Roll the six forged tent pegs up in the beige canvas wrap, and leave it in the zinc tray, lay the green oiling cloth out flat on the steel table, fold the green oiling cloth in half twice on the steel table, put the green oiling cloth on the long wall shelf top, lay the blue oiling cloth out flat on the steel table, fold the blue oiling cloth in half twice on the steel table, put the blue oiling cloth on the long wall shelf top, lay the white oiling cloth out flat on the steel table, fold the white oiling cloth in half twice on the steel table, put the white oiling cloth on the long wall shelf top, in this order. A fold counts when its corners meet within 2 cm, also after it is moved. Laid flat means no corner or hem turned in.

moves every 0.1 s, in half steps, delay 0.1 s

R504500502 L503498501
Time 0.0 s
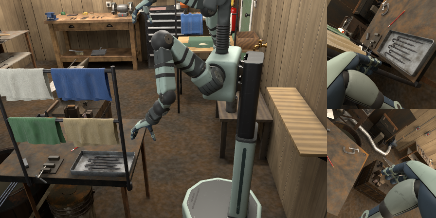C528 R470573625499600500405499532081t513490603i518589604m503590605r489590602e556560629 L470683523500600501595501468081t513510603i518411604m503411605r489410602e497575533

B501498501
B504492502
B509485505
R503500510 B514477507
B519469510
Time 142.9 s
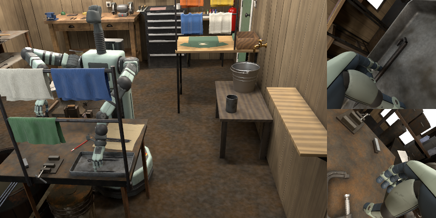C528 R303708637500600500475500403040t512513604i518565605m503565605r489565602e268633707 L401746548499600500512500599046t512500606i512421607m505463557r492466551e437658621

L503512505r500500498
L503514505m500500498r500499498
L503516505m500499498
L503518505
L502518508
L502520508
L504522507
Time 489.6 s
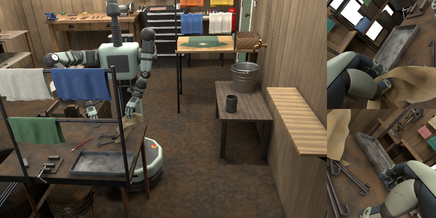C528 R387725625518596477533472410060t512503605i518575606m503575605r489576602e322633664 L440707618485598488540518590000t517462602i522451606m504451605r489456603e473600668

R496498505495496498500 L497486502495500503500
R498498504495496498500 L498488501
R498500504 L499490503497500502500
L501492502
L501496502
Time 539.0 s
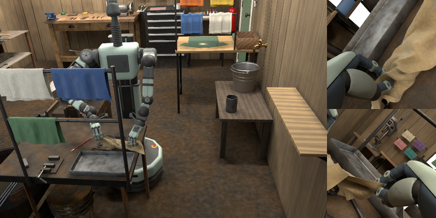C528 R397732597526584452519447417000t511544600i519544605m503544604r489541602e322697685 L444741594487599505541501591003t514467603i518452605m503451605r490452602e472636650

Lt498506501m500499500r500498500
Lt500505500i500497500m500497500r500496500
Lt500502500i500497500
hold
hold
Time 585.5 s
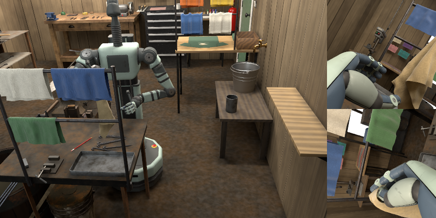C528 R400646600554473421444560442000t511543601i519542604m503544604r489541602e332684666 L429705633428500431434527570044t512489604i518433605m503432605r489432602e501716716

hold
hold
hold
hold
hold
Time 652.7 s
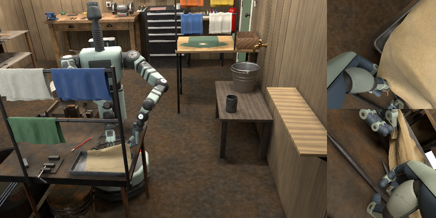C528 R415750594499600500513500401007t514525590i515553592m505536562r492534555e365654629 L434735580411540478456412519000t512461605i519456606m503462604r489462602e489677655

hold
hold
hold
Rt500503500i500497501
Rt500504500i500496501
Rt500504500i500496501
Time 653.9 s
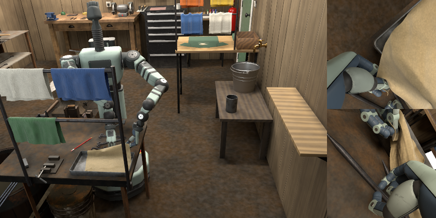C528 R416750594499600500513500401000t515529590i516547591m505536562r492534555e366654629 L434735580411540478456412519000t512461605i519456606m503462604r489462602e489677655

Rt501505498i501496498r500500497
Rt500504499i500496499m500500497
Rr500500498
Rm500500497r500500498
R497496502r500500498
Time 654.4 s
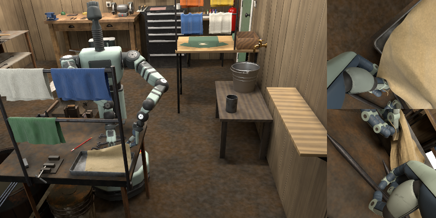C528 R416750594499600500513500401000t515530590i516547591m506537557r492534551e366654629 L434735580411540478456412519000t512461605i519456606m503462604r489462602e489677655

R497488502
R498480501t501505498i501496498m500500498r500500498
R498478501
R498478501
R498478501m500501498r500501499
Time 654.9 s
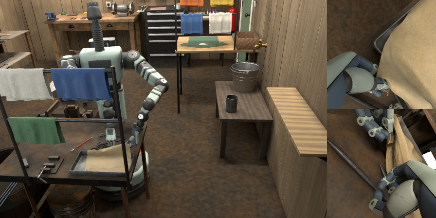C528 R416746594499600500513500401000t515530590i516547591m506537555r492534549e365651628 L434735580411540478456412519000t512461605i519456606m503462604r489462602e489677655

R498478501
R498480501
R498480501i500495498r500501499
R499478503
R499478503
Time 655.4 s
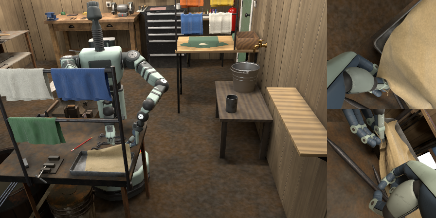C528 R416741594499600500514500401000t515530590i515547592m506538553r492536547e364647628 L434735580411540478456412519000t512461605i519456606m503462604r489462602e489677655

R497480502
R496484500
hold
R499496503
hold
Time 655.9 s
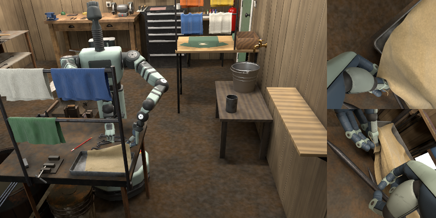C528 R416738594499600500513500401000t515530590i515547592m506537553r492536547e364645628 L434735580411540478456412519000t512461605i519456606m503462604r489462602e489677655

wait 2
R494492501499502498500
R488484502499504498500
R477470499500506500500
R469460497500510500500
R463456491500512500500
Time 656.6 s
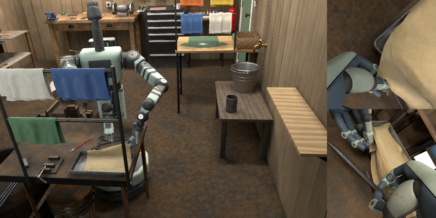C528 R413734594500600500510500400000t515530590i515547592m506537553r492536547e360640627 L434735580411540478456412519000t512461605i519456606m503462604r489462602e489677655

R464456486500512500500
R474466478500512500500t500504499i501495497
R482480471500512500500e486500496
R488488459499510498500
R488492447500506500500
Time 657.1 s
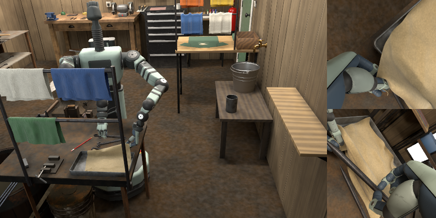C528 R406726588500600500499500400000t515530591i515546592m506537553r492536547e356637626 L434735580411540478456412519000t512461605i519456606m503462604r489462602e489677655

R489496440500506500500
R491496439499506498500
R494500444
R496506452
R499520457
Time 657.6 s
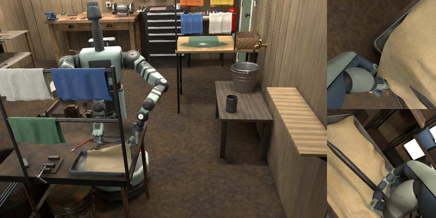C528 R404726572501600500494500400000t515530591i515546592m506537553r492536547e357640626 L434735580411540478456412519000t512461605i519456606m503462604r489462602e489677655

R502530460
R503534469
R505536481
R504536491
R503536498
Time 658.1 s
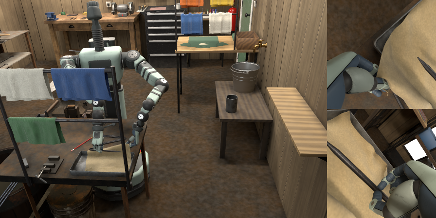C528 R405735563501600500494500400000t515530591i515546592m506537553r492536547e363651628 L434735579411540478456412519000t512461605i519456606m503462604r489462602e489677655

R504536500
R504536500
R503534501
R502530503
R499520503
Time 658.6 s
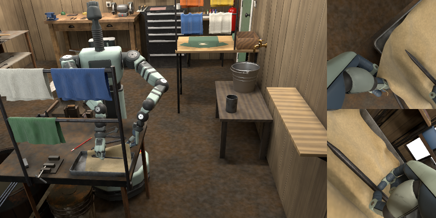C528 R407744562501600500494500400000t515530591i515546592m506537553r492536547e367659630 L434735580411540478456412519000t512461605i519456606m503462604r489462602e489677655

R499510503
R498504504
hold
hold
hold
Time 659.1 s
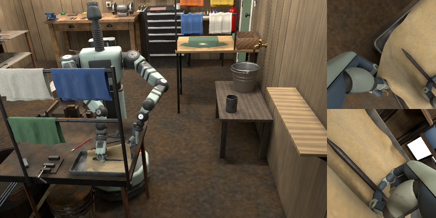C528 R407747563501600500494500400000t515530591i515546592m506537553r492536547e368663631 L434735580411540478456412519000t512461605i519456606m503462604r489462602e489677655

hold
hold
R495496503
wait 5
Rt500502499i500497498
Rt501500500i500499500
Rt500499500i500501500
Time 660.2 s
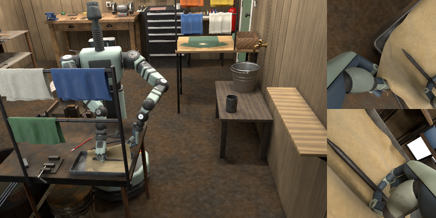C528 R407747563501600500494500400000t515530591i515547592m506537553r492536547e368662631 L434735580411540478456412519000t512461605i519456606m503462604r489462602e489677655

hold
Rt500498500i500504500m500500502r500499502
R498498504t500499500m500500505r500499504
Rm500499506r500499504
Rm500499506r500499505
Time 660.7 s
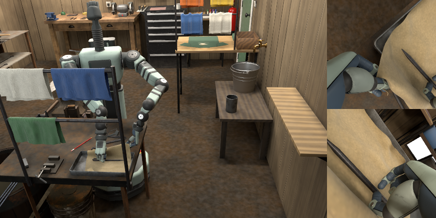C528 R407747563501600500494500400003t515528591i515550592m506537556r492535550e368662631 L434735580411540478456412519000t512461605i519456606m503462604r489462602e489677655

Rt500498500i499503500m500500504r500499504
Rm500500503
Rr500500502
hold
Rt500498500i500501500
R498496504
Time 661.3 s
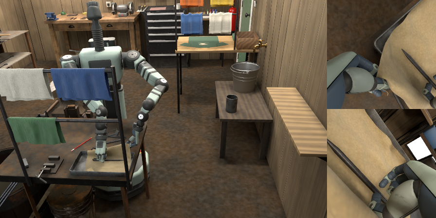C528 R407747563501600500494500400006t515527591i515553592m506536562r492534555e368662631 L434735580411540478456412519000t512461605i519456606m503462604r489462602e489677655

R497484502
R495468503
R493456504500502500500
R494452506
R491448521500506500500
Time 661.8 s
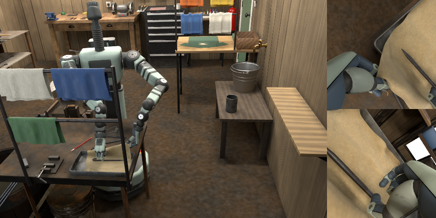C528 R407742563501600500494500400008t515525591i515554592m506536562r492534555e366657629 L434735580411540478456412519000t512461605i519456606m503462604r489462602e489677655

R487446546500510500500
R484452564500514500500t500501500i500499500e473452488
R480468571500516500500
R480490571500518500500
R481512568501520502500
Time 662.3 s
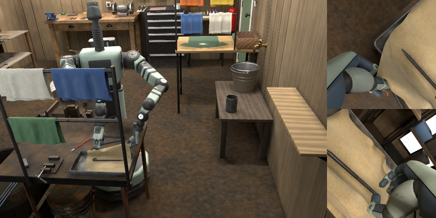C528 R403730576501600499483499402007t515526591i515553592m506536562r492534555e359643626 L434735580411540478456412519000t512461605i519456606m503462604r489462602e489677655

R480526562501522502500
R481536556500520500500
R483536544500516500500
R489526529500510500500 L497498502
R493514516
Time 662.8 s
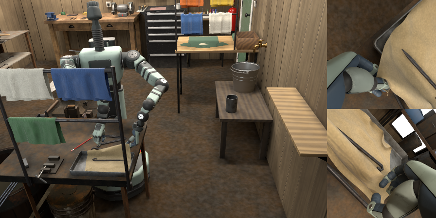C528 R399737590501600499467500405007t515526591i515553592m506536562r492534555e361647627 L434735580411540478456412519000t512461605i519456606m503462604r489462602e489677655

R498506508500502500500
hold
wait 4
R498500501
hold
hold
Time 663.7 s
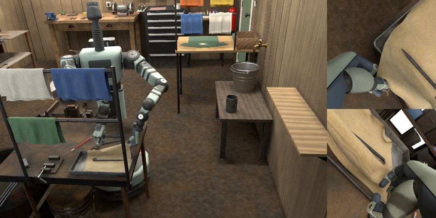C528 R399739591501600499465500406007t515526591i515553592m506536562r492534555e361649627 L434735580411540478456412519000t512461605i519456606m503462604r489462602e489677655

R498498501
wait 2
R498502501
R499506498
R499512498
R499516498
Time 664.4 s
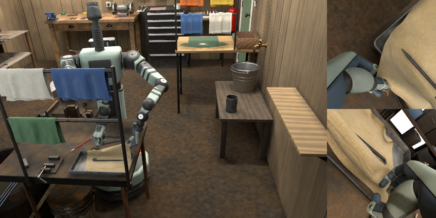C528 R399741591501600499465500406007t515526591i515553592m506536562r492534555e362650627 L434735580411540478456412519000t512461605i519456606m503462604r489462602e489677655

R498520497
R498522497
R499522498
R498520501
R499518503
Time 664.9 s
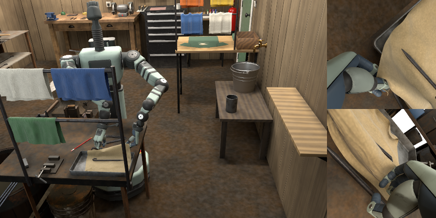C528 R399747590500600499465500406007t515526591i515553592m506536562r492534555e363655628 L434735580411540478456412519000t512461605i519456606m503462604r489462602e489677655

R498516501
R497512502
R497510502
R498506501
hold
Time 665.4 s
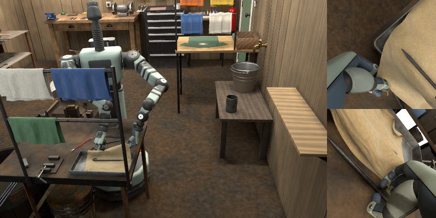C528 R399750590500600499465499406006t515526591i515553592m506536562r492534555e364657628 L434735580411540478456412519000t512461605i519456606m503462604r489462602e489677655

Ri500501500
R499502503
hold
Ri500501501
Ri500499501
Rt500504500i500496501
hold
Rt500504500i501496500
Rt500503500i501496501
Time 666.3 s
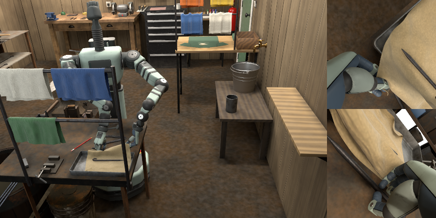C528 R399750589500600499465499406001t515529590i515549591m506536562r492534555e364657628 L434735580411540478456412519000t512461605i519456606m503462604r489462602e489677655

Rt500498500i500500501
Rt500501499i500497499m500500499r500500499
Rt500505497i500495497m500500497r500500497
hold
Rm500500497r500500498
Ri501496499m500500497r500500498
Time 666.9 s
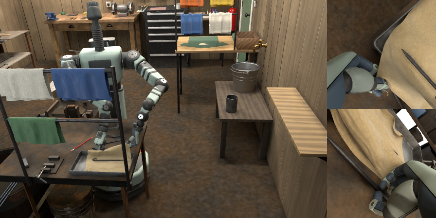C528 R399750590500600499465499406000t514530590i516547590m506537559r492534553e364657628 L434735580411540478456412519000t512461605i519456606m503462604r489462602e489677655

Rr500500498
Rm500500497r500500498
hold
R499500503m500500498r500500498
R499498503
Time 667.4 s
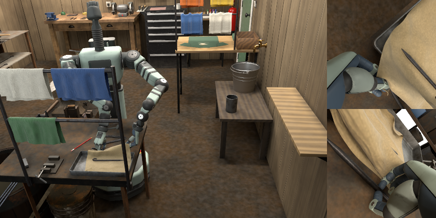C528 R399750590500600499465499406000t514530590i516547591m506537555r492534550e364657628 L434735580411540478456412519000t512461605i519456606m503462604r489462602e489677655

R499494503m500501498r500501498
R498490501
R498486501
R498484501
R498486505i500495498r500501499
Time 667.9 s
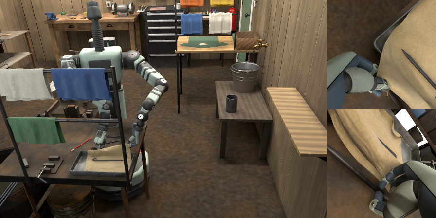C528 R399748590501600499465500406000t514530590i516547592m506538553r492535548e364655628 L434735580411540478456412519000t512461605i519456606m503462604r489462602e489677655

R500488512
R502490515
R503490517
R503490517
R501488511
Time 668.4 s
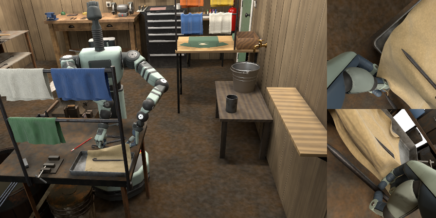C528 R400746593501600499465500406000t514530590i515547592m506538553r492536547e364654628 L434735580411540478456412519000t512461605i519456606m503462604r489462602e489677655

R499488507
R498486504e495502498
R497484502e495500498
R498482501
R498480501
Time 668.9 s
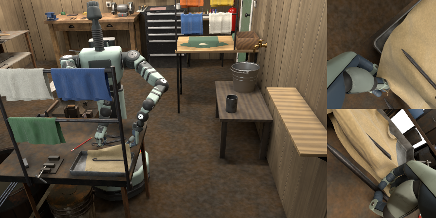C528 R400742594501600499465500406000t514530590i515547592m506538553r492536547e363652628 L434735580411540478456412519000t512461605i519456606m503462604r489462602e489677655

R498480501
R499484503
R499490503
R497494502
R497496502
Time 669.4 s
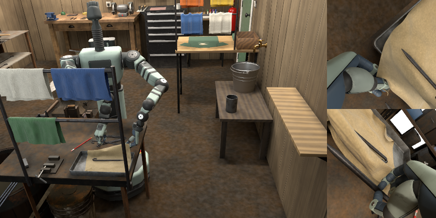C528 R401739594501600499465500406000t514530590i515547592m506538553r492536547e363650627 L434735580411540478456412519000t512461605i519456606m503462604r489462602e489677655

hold
hold
R503488501500498500500
R507478501500494500500
R514462497500488500500
R520450491500484500500
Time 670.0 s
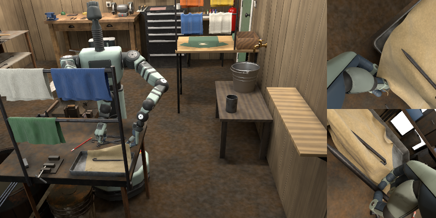C528 R401737594500600499467500406000t514530590i515547592m506538553r492536547e362648627 L434735580411540478456412519000t512461605i519456606m503462604r489462602e489677655

R521444484500482500500
R517450477500480500500
R507464468500480500500
R499478462501482497500
R493488447501484497500
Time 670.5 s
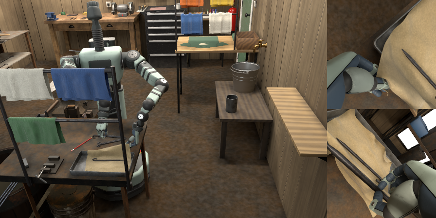C528 R406724587500600500485500401000t514530590i515547592m506538553r492536547e358638627 L434735580411540478456412519000t512461605i519456606m503462604r489462602e489677655

R489492435500488500500
R490498434498492501500
R492506438499494498500
R497520442499496498500
R498534444
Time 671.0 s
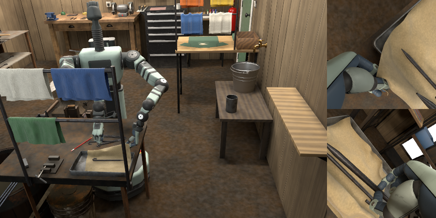C528 R404725570501600500494500400000t514530590i515547592m506538553r492536547e357642626 L434735580411540478456412519000t512461605i519456606m503462604r489462602e489677655

R502542455
R503544469
R504542486
R504538495
R504536500
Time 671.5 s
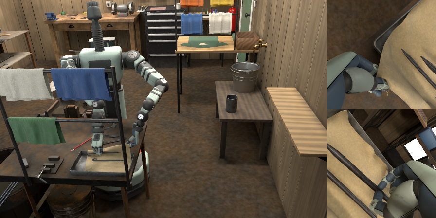C528 R405736560500600500494500400000t514530590i515547592m506538553r492536547e365655629 L434735579411540478456412519000t512461605i519456606m503462604r489462602e489677655

R503536501
R504534502
R502528503
R499518503
R499510503
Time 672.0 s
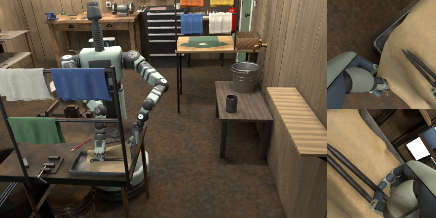C528 R407745560501600500494500400000t514530590i515547592m506538553r492536547e369663632 L434735580411540478456412519000t512461605i519456606m503462604r489462602e489677655

hold
hold
hold
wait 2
R494496506
hold
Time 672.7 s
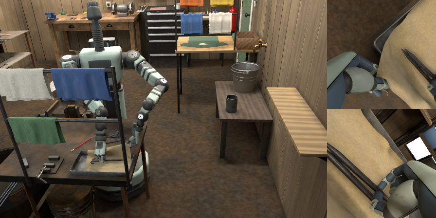C528 R407747560501600500494500400000t514530590i515547592m506538553r492536547e370665633 L434735580411540478456412519000t512461605i519456606m503462604r489462602e489677655

R494496506
hold
hold
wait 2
Rt500503499i501496497
Rt500501500i500499499
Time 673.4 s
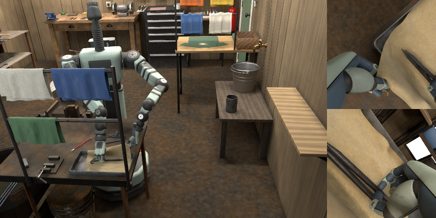C528 R407747560501600500494500400000t514530590i515547592m506538553r492536547e369664632 L434735580411540478456412519000t512461605i519456606m503462604r489462602e489677655

Rt500499500i500501500
hold
Rt500499500i500501500
Rt500498500i499503500m500499504r500499504
Rt501499500i500503500m500500505
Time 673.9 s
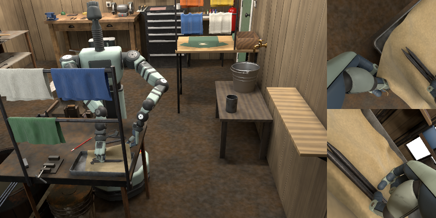C528 R407746560501600500494500400001t514529590i515548592m506537553r492536547e369664632 L434735580411540478456412519000t512461605i519456606m503462604r489462602e489677655

Rt501497501i500504500m500500505r500499505
Rm500500505r500499504
Rm500499504r500499504
hold
Rt500498500i500502500
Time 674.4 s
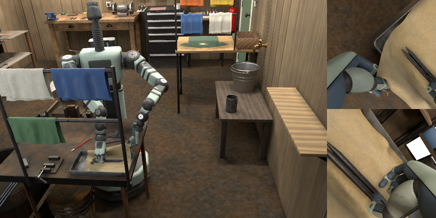C528 R407746560501600500494500400006t515526591i515552592m506536561r492534555e369664632 L434735580411540478456412519000t512461605i519456606m503462604r489462602e489677655

R498494504m500500501
R496480505
R495464503
R493456504500498500500
R492454509500496500500
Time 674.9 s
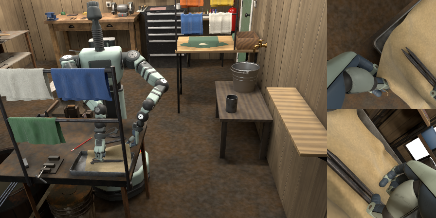C528 R406741560501600500494500400008t515524591i515554592m506536562r492534555e366658630 L434735580411540478456412519000t512461605i519456606m503462604r489462602e489677655

R489452529500492500500e455446477
R486454552500488500500t500501500e445440476
R485460571500486500500e444444481
R488470580502486499500
R492486580502484499500
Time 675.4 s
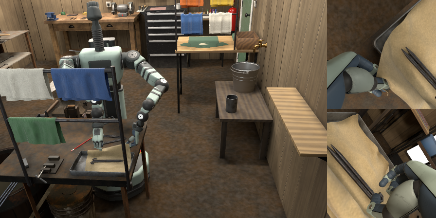C528 R404730574501600499505499400008t515525591i515554592m506536562r492534555e353642625 L434735580411540478456412519000t512461605i519456606m503462604r489462602e489677655

R497498575501482502500
R499506572501482502500
R500512573502482499500
R501518575502482499500
R500524573500482500500
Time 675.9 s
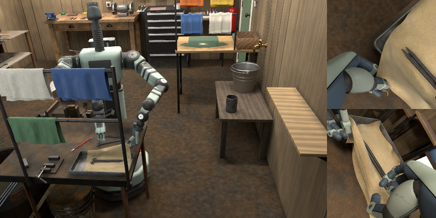C528 R404732593501600500521500402007t515525591i515554592m506536562r492534555e348638624 L434735580411540478456412519000t512461605i519456606m503462604r489462602e489677655

R502528568500484500500
R502530556500488500500
R502524540500492500500
R501516527500494500500e501520497
Re498514497
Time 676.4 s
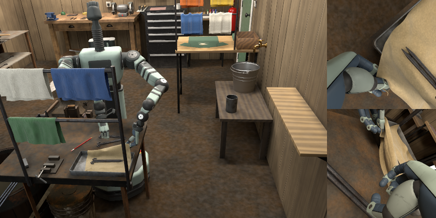C528 R405738606500600499531499405007t515525591i515554592m506536562r492534555e350641624 L434735580411540478456412519000t512461605i519456606m503462604r489462602e489677655

hold
R498498501
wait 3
R498500501
R500500500
hold
hold
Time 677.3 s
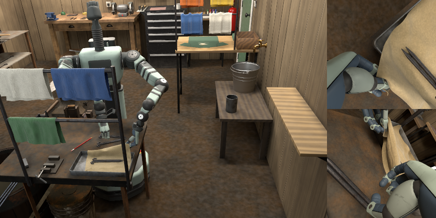C528 R405739606500600499532499405007t515525591i515554592m506536562r492534555e350643624 L434735580411540478456412519000t512461605i519456606m503462604r489462602e489677655

hold
R500502500
R499506498
R499512498
R500516496
R501520493500502500500
